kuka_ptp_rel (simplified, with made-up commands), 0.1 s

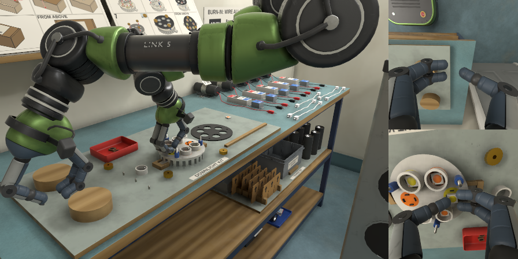R joints -43 21 46 -28 -96 -42, 422 34 47, -1 1 -100, 0 100 1, 8, tips 0 -12 128, 12 13 131, -12 13 131. L joints 28 -19 106 -36 -68 -115, 313 414 134, 0 0 -100, 8 100 0, 18, tips 0 18 130, 12 -17 130, -12 -17 131. Torso joints 834. Base. Camera -129 582 425, 60 -71 -38, -76 -65 0

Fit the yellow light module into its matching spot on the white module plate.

R: PTP_REL {A1 0.05, A2 0.32, A3 -0.85, A4 0.00, A5 0.49, A6 0.21}
R: GRIP(0.0)
L: GRIP(17.3)
